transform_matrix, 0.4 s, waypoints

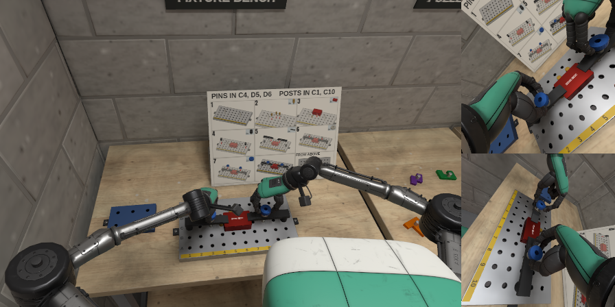R 486 -38 96, -4 1 -100, 23 97 0, 28, tips 16 24 124, 24 67 125, 5 67 126, -10 43 56, -22 42 51. L 484 143 99, 0 1 -100, -97 24 0, 28, tips 16 -24 125, 24 -67 126, 6 -66 126, -10 -40 58, -21 -40 53. Base. Camera -23 166 888, 69 -11 -71, -11 -99 4
right matrix: -0.971 0.235 -0.039 0.486 0.235 0.972 0.006 -0.038 0.039 -0.003 -0.999 0.096; gripper: 0.028; thumb: 0.016 0.024 0.124; index: 0.024 0.067 0.125; middle: 0.005 0.067 0.126; ring: -0.010 0.043 0.056; little: -0.022 0.042 0.051
left matrix: -0.235 -0.972 0.001 0.484 -0.972 0.235 0.006 0.143 -0.006 0.000 -1.000 0.099; gripper: 0.028; thumb: 0.016 -0.024 0.125; index: 0.024 -0.067 0.126; middle: 0.006 -0.066 0.126; ring: -0.010 -0.040 0.058; little: -0.021 -0.040 0.053
base: 0.000 0.000 0.000

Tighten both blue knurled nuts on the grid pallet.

right matrix: -0.620 0.784 -0.027 0.486 0.783 0.621 0.034 -0.039 0.043 0.000 -0.999 0.098; gripper: 0.013; thumb: 0.018 0.038 0.120; index: 0.023 0.058 0.123; middle: 0.006 0.061 0.123; ring: -0.011 0.042 0.056; little: -0.021 0.042 0.051
left matrix: -0.786 -0.619 0.004 0.483 -0.619 0.786 0.001 0.144 -0.004 -0.002 -1.000 0.097; gripper: 0.013; thumb: 0.015 -0.037 0.122; index: 0.023 -0.058 0.124; middle: 0.005 -0.058 0.122; ring: -0.010 -0.041 0.057; little: -0.021 -0.041 0.052
